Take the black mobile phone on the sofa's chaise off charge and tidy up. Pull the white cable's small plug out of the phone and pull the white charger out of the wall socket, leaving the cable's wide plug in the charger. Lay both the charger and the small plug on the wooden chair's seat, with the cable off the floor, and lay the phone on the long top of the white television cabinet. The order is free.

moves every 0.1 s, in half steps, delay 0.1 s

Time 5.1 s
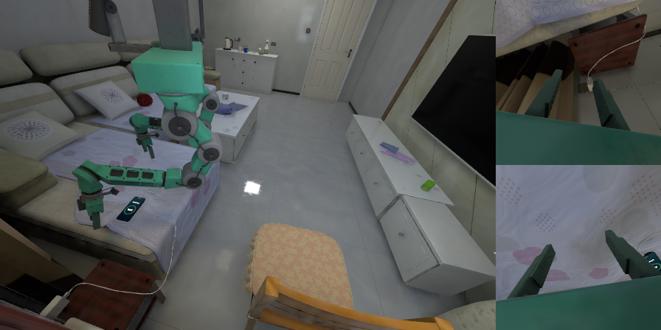C538 R343691495500600501576500435092e435636517 L347683354484594471573491432055e447640400

R511514383497474501500 L481550417489476513500
R512514381497472501500 L481550417488474512500
R511514383498472499500 L481550417488474512500
R511516383500472500500 L480550414488474512500
R509514382500474500500 L482548415489476513500
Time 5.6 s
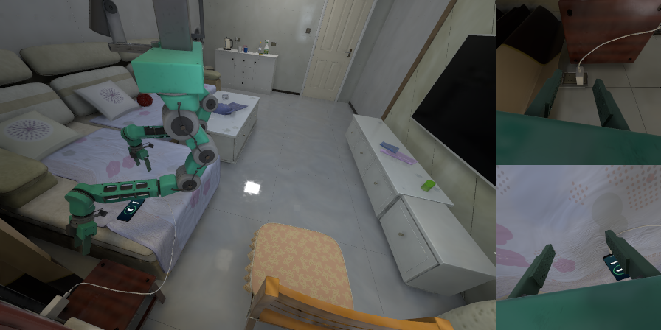C538 R346695465500600501589500455092e426637518 L343697333483589458587493451055e440643397

R512514381498472499500 L482550415489474513500
R511512383498472499500 L483550418489474513500
R510514389498474499500 L483546427490478511500
R510512400498478499500 L486538437491482509500
R508508426498484499500 L491526455495486506500
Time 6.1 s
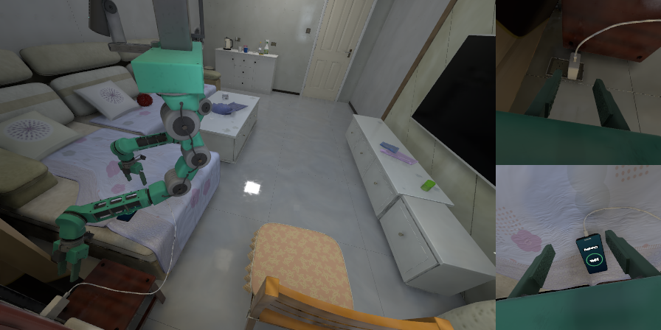C538 R349699436500600501597500478092e413638508 L338709312485584447595498470055e431644392

R505504453498490499500e487496480 L495516473496490504500e485510490
R503504481500494500500 L497508492
L499506502
L499500502
R500500500
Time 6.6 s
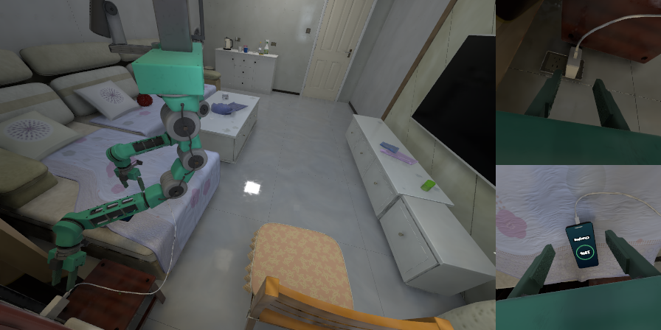C538 R350700427500600501599500485092e408637501 L337712307486582444597500476055e427645389

hold
hold
R499510493 L496510496
R496522485 L491520487
R495542471 L482536473
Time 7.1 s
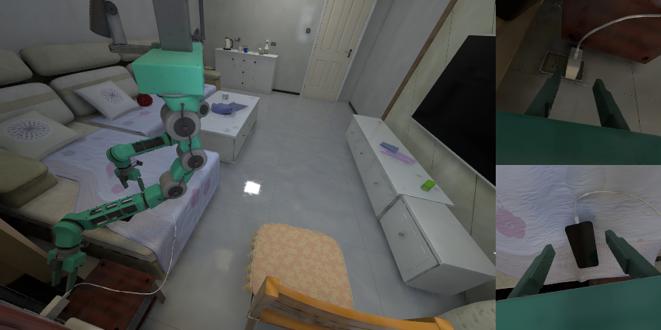C538 R350701427500600501599500485092e408638501 L337713306486582444597500476055e426645389

R492556458497502501500 L476548463
R492564454 L478548463
R491562455 L483542467
R495554466 L490538475
R497542479500500500500 L493534479
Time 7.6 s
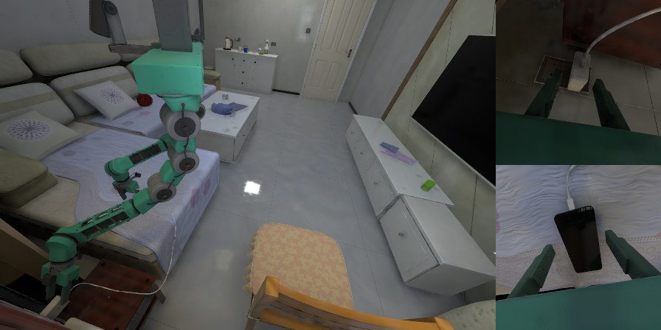C538 R348716416500600500599500484092e403638493 L332724298486582444597500476055e417643382

R498534490 L495534479
R499530497 L495532479
R498524499 L495528482
R500522500 L495522487
L497514492
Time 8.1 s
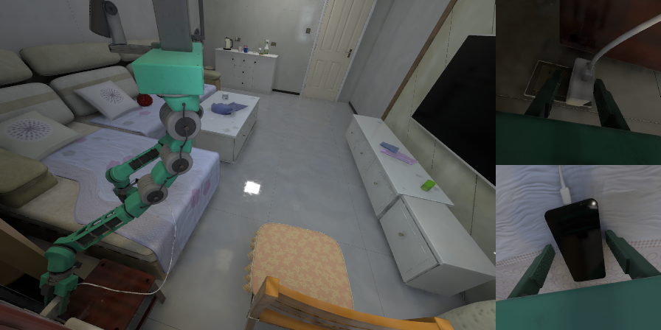C538 R347724414500600500599500484092e401639489 L330732292486582444597500476055e410641377

hold
R502504501
hold
hold
R502504501500500500490 L500500500500500500460
R502504501500500500490 L501500498500500500460
R502504501500500500490 L501500498500500500460
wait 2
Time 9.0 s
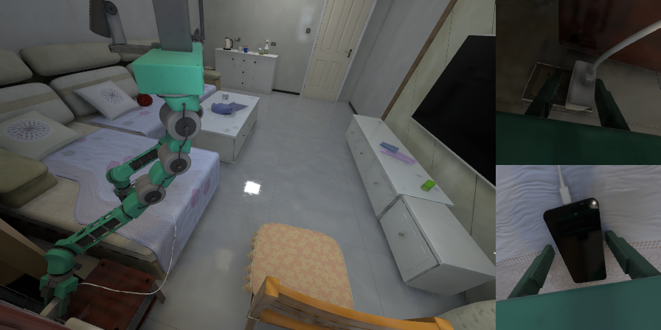C538 R347725414500600500599500484092e401639489 L330733292486582444597500476054e409640375

R502504501500500500490 L500498500500500500460
R500502500500500500490 L501500503500500500461
R500500500500500500490 L501500503
R499500502500500500490
R499500502500500500490
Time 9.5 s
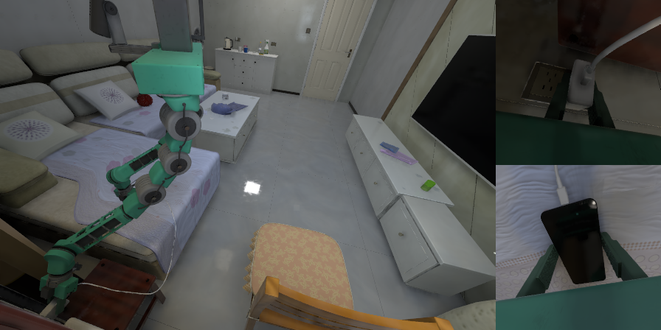C538 R348725414500600500599500484075e401639489 L330733291486582444597500476028e409640375

R497500501500500500490
hold
hold
hold
L500500509
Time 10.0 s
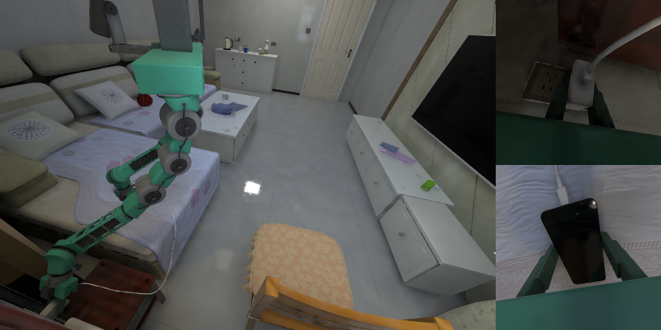C538 R348725414500600500599500484074e401639489 L330733291486582444597500476027e409640375

L503500517
L505500529
L508500542
L514496554
L522494564
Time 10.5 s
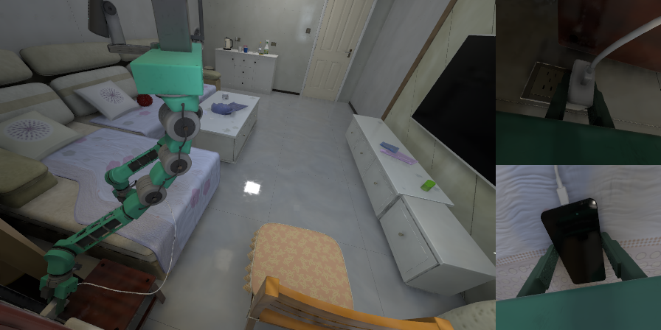C538 R347725412500600500599500484074e401639489 L330733292486582445597500476027e410641376

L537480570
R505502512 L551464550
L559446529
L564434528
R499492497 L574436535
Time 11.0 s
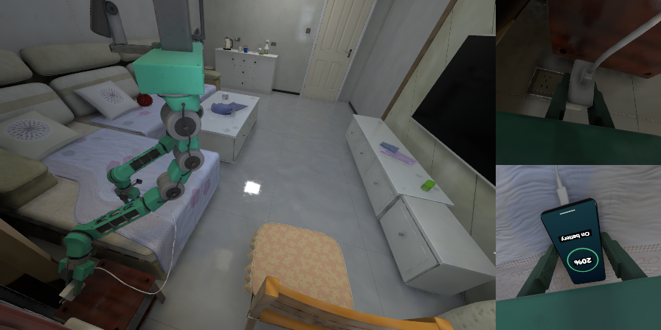C538 R348725415500600500599500484074e401639489 L340727305486582444597500476027e426646388

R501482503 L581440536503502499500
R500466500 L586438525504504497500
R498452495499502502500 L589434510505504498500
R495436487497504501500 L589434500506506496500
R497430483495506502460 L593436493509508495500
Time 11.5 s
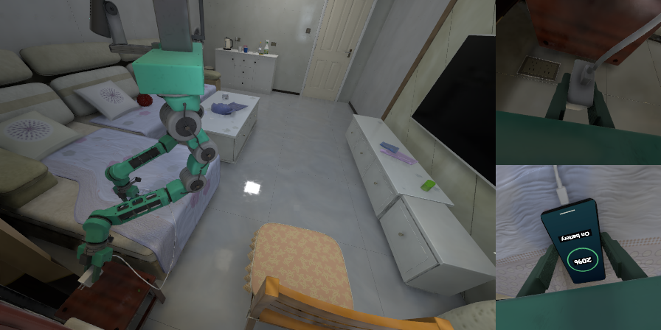C538 R348719414500600499599500483075e401638490 L361710312485583447596500474027e447646401

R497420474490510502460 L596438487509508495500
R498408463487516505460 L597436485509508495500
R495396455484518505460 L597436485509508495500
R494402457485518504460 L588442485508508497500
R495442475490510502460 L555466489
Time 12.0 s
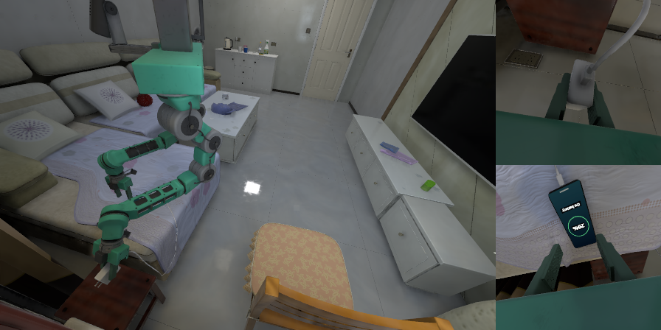C538 R347697406496599490596501473056e403635491 L386694310484587454594500466027e454641413

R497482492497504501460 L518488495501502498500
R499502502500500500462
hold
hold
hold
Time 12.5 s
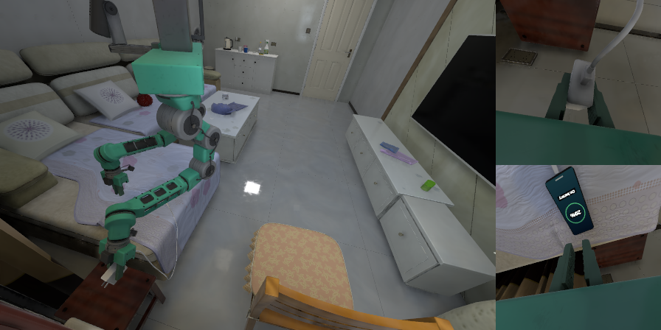C538 R346689403494599486595501468011e403634490 L392689309484588456593499464027e454640416

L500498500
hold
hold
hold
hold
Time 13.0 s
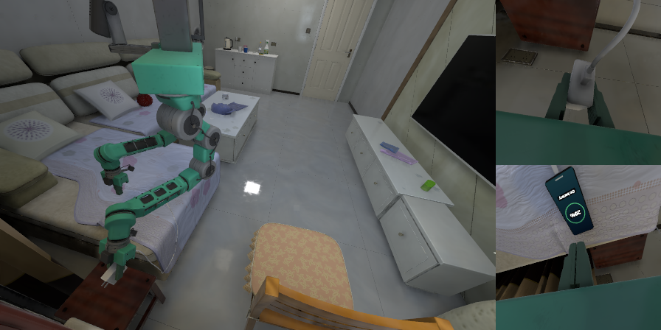C538 R346690403495599486595501468000e403634490 L392689309484588456593499464027e454640416

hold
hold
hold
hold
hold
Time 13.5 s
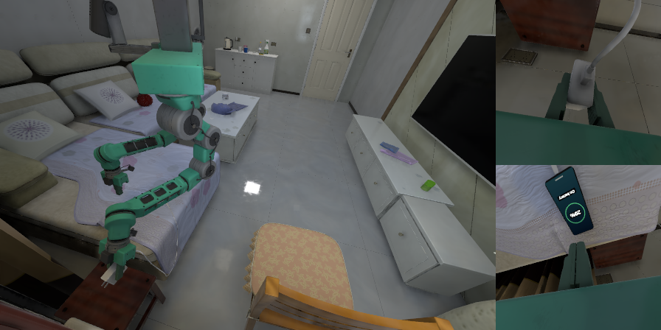C538 R346690403495599486595501468000e403634490 L392689309484588456593499464027e454640416

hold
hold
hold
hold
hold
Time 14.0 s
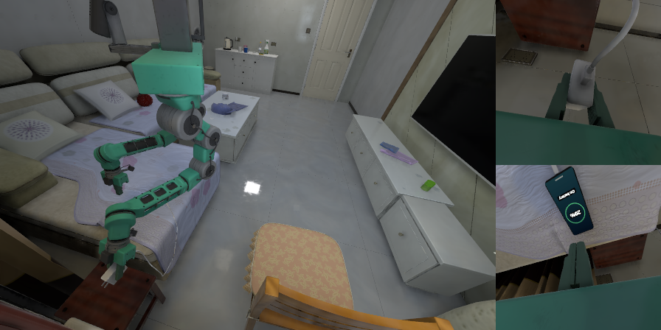C538 R346690403495599486595501468000e403634490 L392689309484588456593499464027e454640416

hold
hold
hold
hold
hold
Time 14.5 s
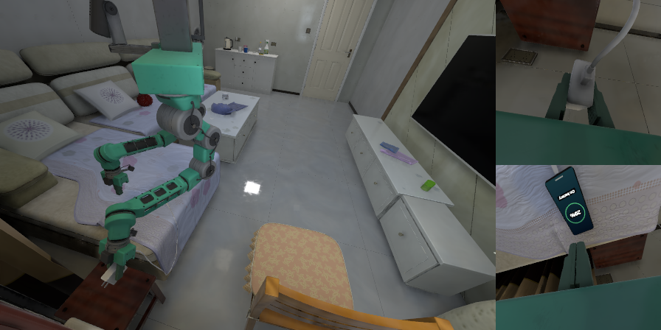C538 R346690403495599486595501468000e403634490 L392689309484588456593499464027e454640416

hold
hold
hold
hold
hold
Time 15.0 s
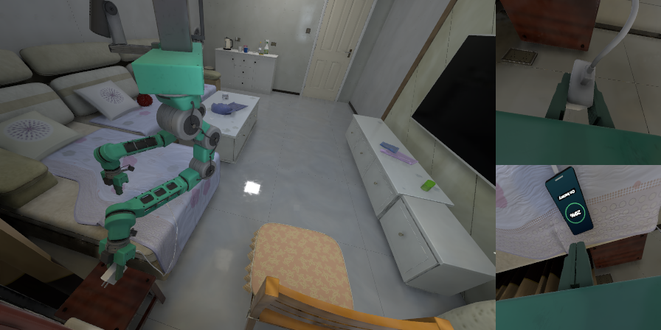C538 R346690403495599486595501468000e403634490 L392689309484588456593499464027e454640416

hold
hold
R501508503502498501540
R501518507503496499540
R502528510504496497540
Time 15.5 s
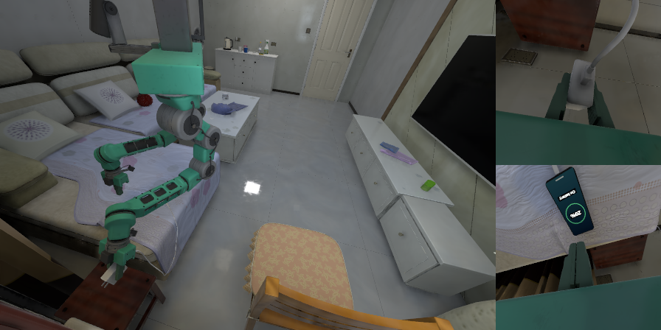C538 R346691404494599487595501469000e403634490 L392689309484588456593499464027e454640416

R500528509504496497540
R499530511504496500540
R501530512504494500540
R503532513505494498540
R501532512505494498540
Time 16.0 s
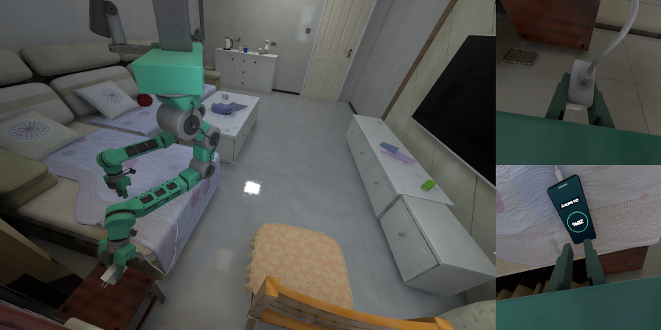C538 R347698406497599490596501473025e402635491 L392689309484588456593499464027e454640416

R500530509504496500540
R500530509503496499540
R502530510504494497540
R501532512505494498536
R502530510504494500500
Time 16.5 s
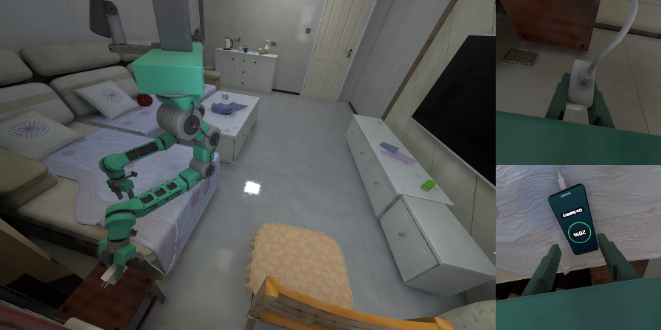C538 R347706409499600494598500478070e402636490 L392689309484588456593499464027e454640416

R501532512504494500500
R501530512504494500500
R501528512505496498500
R500530509504496497500
R501530507503496499500
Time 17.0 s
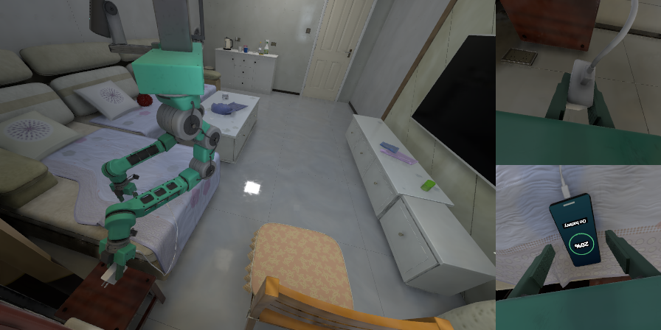C538 R347714412500600498598500483092e402637490 L392689309484588456593499464027e454640416

R501530507
R501528503502498501500
R501528503
R500526500
R500524500
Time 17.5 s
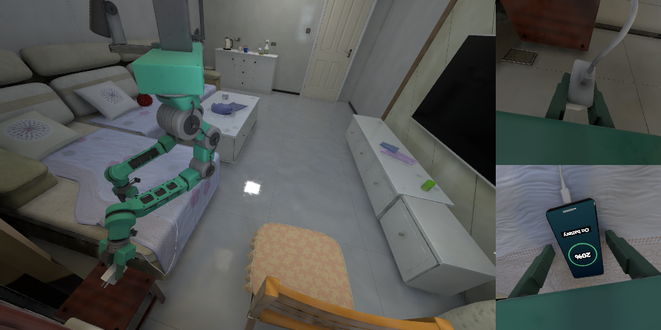C538 R347722414500600500599500485092e401638489 L392689309484588456593499464027e454640416

R500522500
R500514500
hold
hold
hold
R500506500500500500490
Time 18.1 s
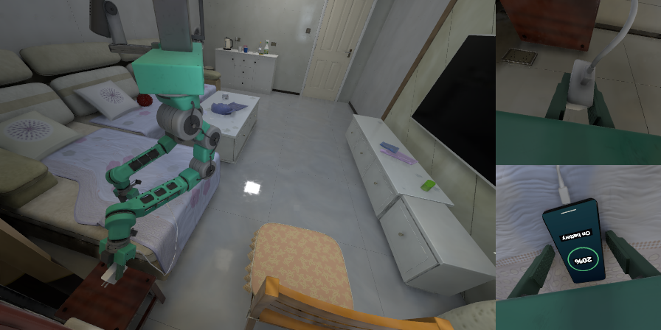C538 R347725413500600500599500485092e400638488 L392689309484588456593499464027e454640416

R500506500500500500490
R500504500500500500490
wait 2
R500504500500500500490
R502502501500500500490
R500502500500500500490
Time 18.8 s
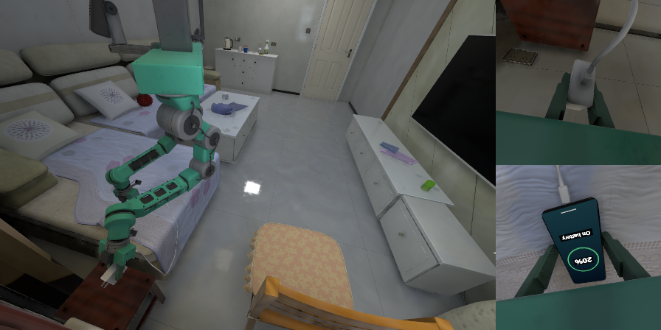C538 R347725413500600500599500485075e400638488 L392689309484588456593499464027e454640416

R500502500500500500490
R500502500500500500490 L500500500
R500500500500500500490
hold
R500494500 L503496499
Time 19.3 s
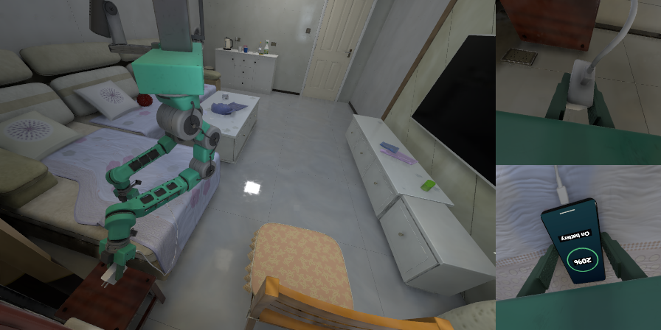C538 R347725413500600500599500485074e400638488 L392689309484588456593499464027e454640416

R500482500 L509492500
R498466499 L521486499503502499500
R498450495 L533478496504504497500
R497438487496504500500 L544466493504504497500
R496426480492508503500 L554456491504504500500
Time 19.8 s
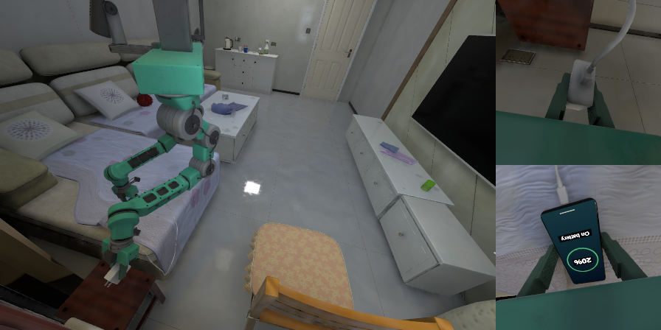C538 R347718413500600500599500485074e401638489 L397686308484589458593499463027e453639417

R495416473489512504500 L560450492504506500500
R495404464487518505500 L559442494503506499500
R492392454482520505500 L556438494501504498500
R493388452482520505500 L550432494498504499500
R494388453482518505500 L547430494497504501500
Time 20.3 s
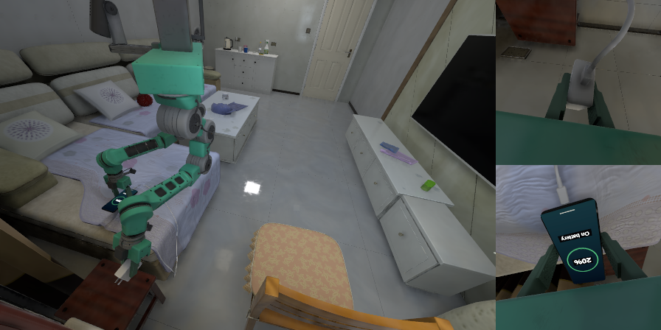C538 R346695405496599489596501472074e402634490 L412672307482590461591500459027e449637420

R494386453481518506500 L542426496496502503500e484502496
R494386457484516505500 L534424499494502504500e485504495
R493384461484516505500 L530420499492502503500e487502494
R492378462483514507500 L524416501491502505500e487502489
R493380465485514508500 L520414501488500505500e489502490
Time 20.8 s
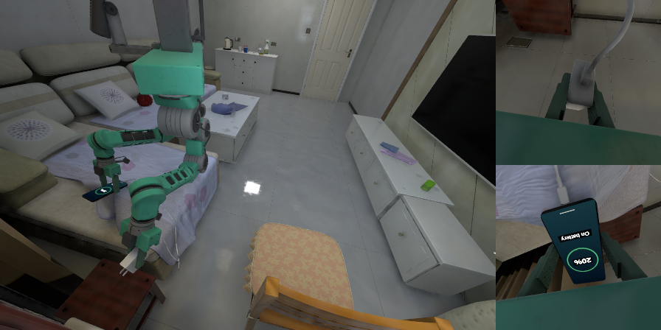C538 R345667396488596476591501458074e402629488 L422652307479587456590500456027e445636420

R493380470486512506500 L514414503488500505500e493500492
R493378470486510506500 L509414504486500506500
R493378470485510508500 L506414505486500506500
R494380472487510509500e490470471 L505414507486500506500e494500481
R494380472487512509500 L506412505486500506500e495504475
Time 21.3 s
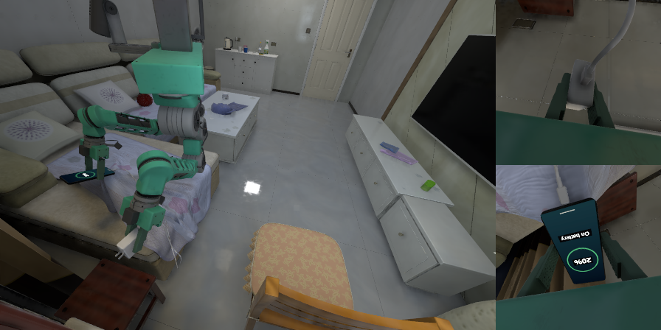C538 R344638389479592467586501450074e400621484 L425630308474580446590500456027e443636418

R495380471488512507500 L504410504485500508500
R494378472486510506500 L504410504485500508500
R495380475486510506500 L504414506488498507500
R494386477488510507500 L504422506488498505500
R495392478488510507500 L504432504488500505500
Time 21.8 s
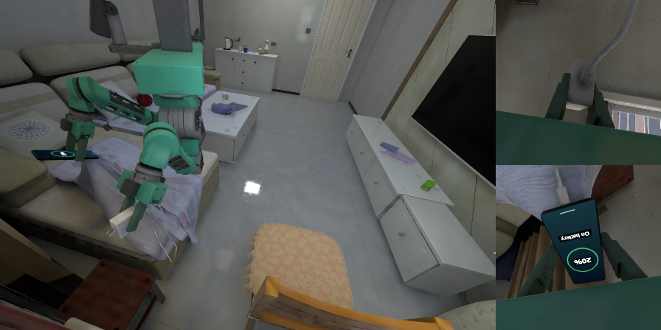C538 R343608382470587459581500442074e398611476 L427608310470571437590500457027e441634413

R496410480490508506500 L504448502491500505500
R497440487493506505500 L502466501494500504500
R499466493 L500480500
R499484497
hold
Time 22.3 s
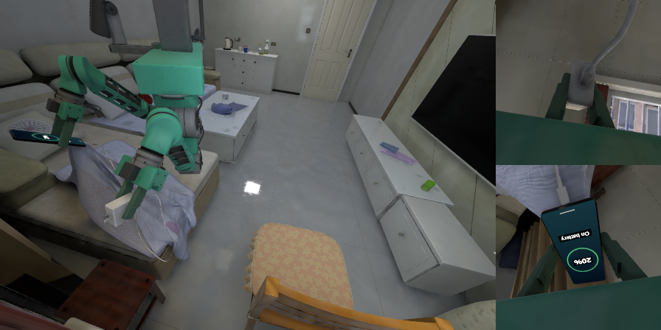C538 R342592379465583456578500438074e396602470 L427597311468567433590500457027e441631410

hold
hold
hold
hold
hold
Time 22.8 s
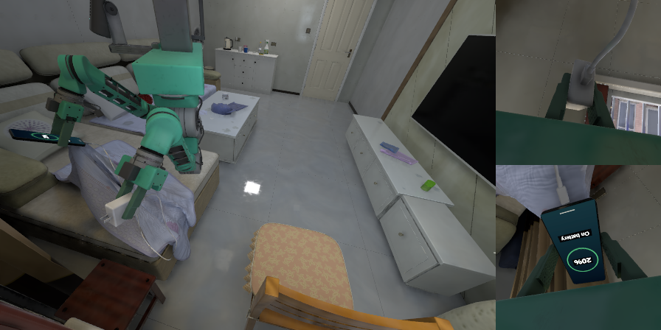C538 R342592379465583456578500438074e396602470 L427598311468567433590500457027e441631410

hold
hold
hold
hold
hold
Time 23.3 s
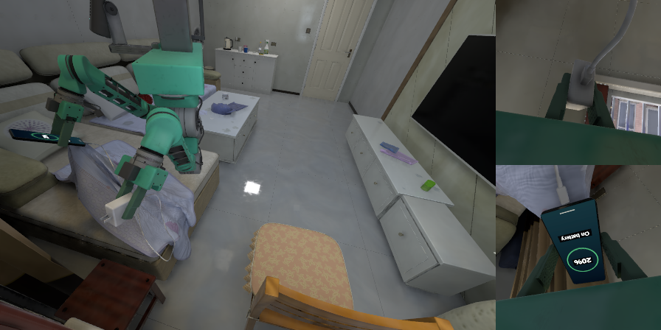C538 R342592379465583456578500438074e396602470 L427598311468567433590500457027e441631410

hold
hold
hold
hold
hold
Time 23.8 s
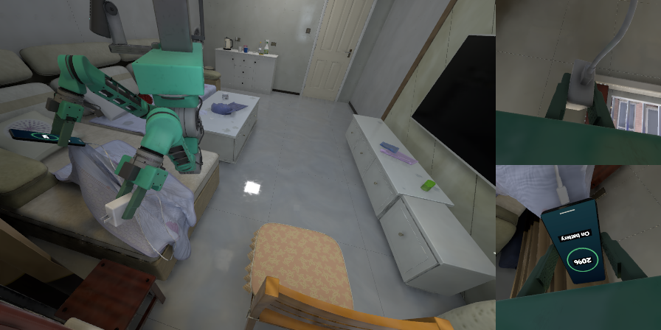C538 R342592379465583456578500438074e396602470 L427598311468567433590500457027e441631410

hold
hold
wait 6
L496508500500506500500
L489520499500516500500
L480538499501530498500
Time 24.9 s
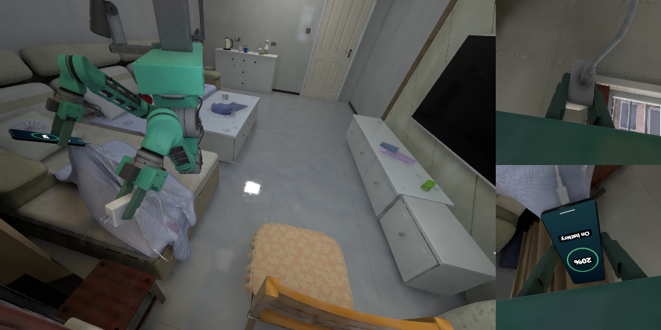C538 R342592379465583456578500438074e396602470 L427599311466567434589500454027e441631410

L473552500501544498500e493510501
L469564500501552498500e495510497
L469568500501554498500e497506492
L468568502502554496500e502502487
L467570504504556497500e504504478
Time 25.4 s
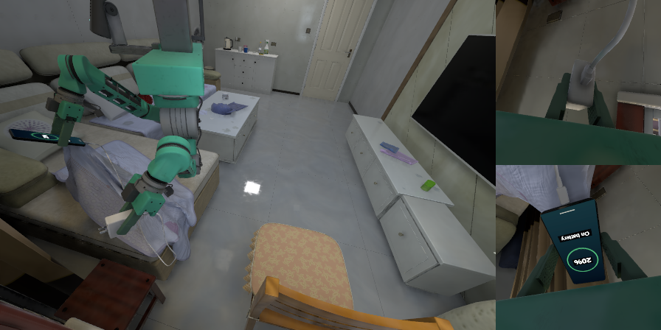C538 R342592379465583456578500438074e396602470 L420614311444568453563499422027e440633410

Re499506497 L469570505504556497500
L471570504501556498500
L474568503501554498500
L476562504501548498500
L483546503501536498500
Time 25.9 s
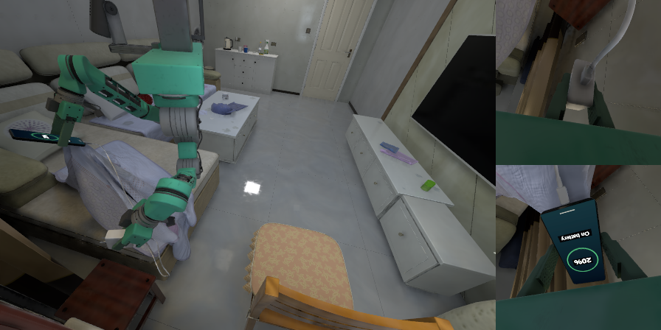C538 R342592379465583456578500438074e396603470 L412632313430570487518500402027e441633404

L490528502501524498500
L496512500
hold
hold
hold
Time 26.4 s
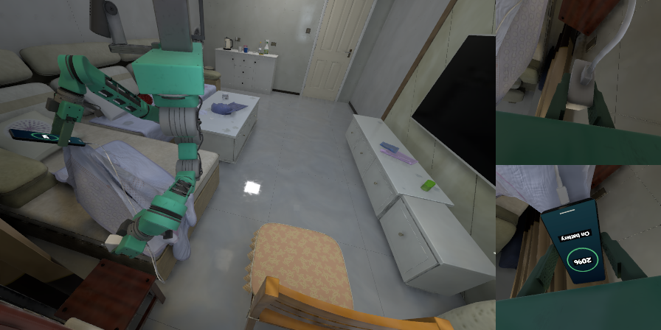C538 R342592379465583456578500437074e396603470 L410637313429571497504500400027e442632400

hold
hold
hold
hold
hold
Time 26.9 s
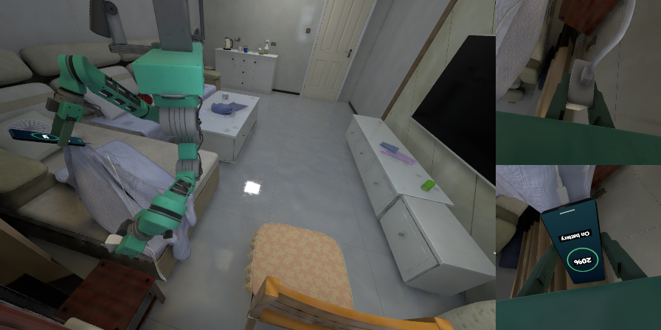C538 R342592379465583456578500437074e396603470 L410637313429571497504500400027e442632400

hold
hold
hold
hold
hold
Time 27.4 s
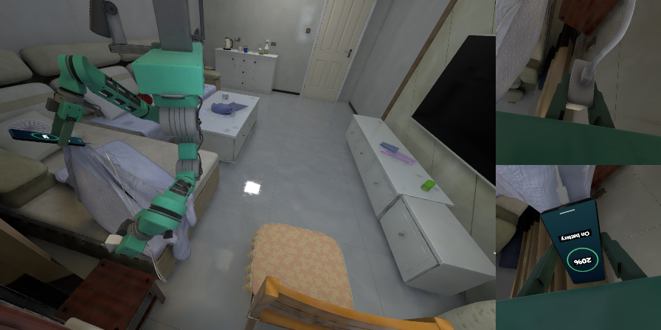C538 R342592379465583456578500437074e396603470 L410637313429571497504500400027e442632400

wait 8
R505504498 L494510495501496498500
R512512499 L484524492501490498500
R521526499 L472544488502482496500
R528536498 L464560487500474496500
R532544498 L460572482501468494500
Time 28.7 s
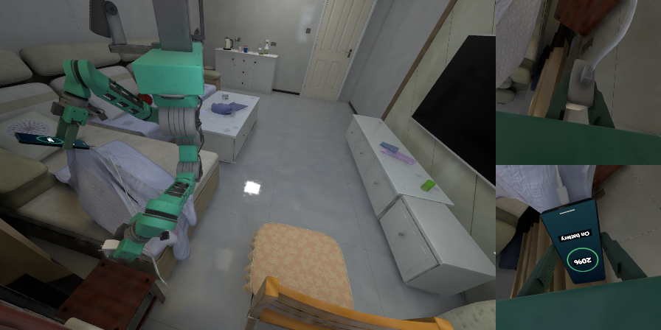C538 R345596379465583456578500437074e397605471 L406644311431572492513501401027e442636402

R531544500501500498500 L460578482501466494500
R532542498 L458578481501466494500
R530542497 L458578481500466496500
R531544495 L458578481500466496500
R532544498 L459578484503466495500
